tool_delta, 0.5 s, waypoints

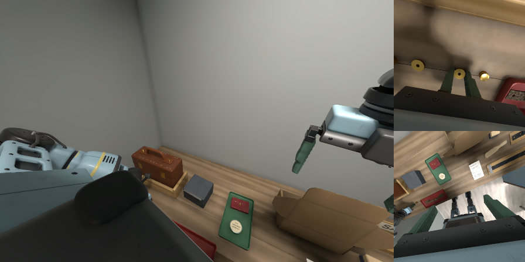R 244 190 147, 0 100 0, 78 0 -62, 110. L -259 647 353, 0 100 0, 88 0 -48, 25. Base. Camera 659, 0 51 86, 100 0 0

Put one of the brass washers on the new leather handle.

R500500500 L507501455499500484475 B500500500
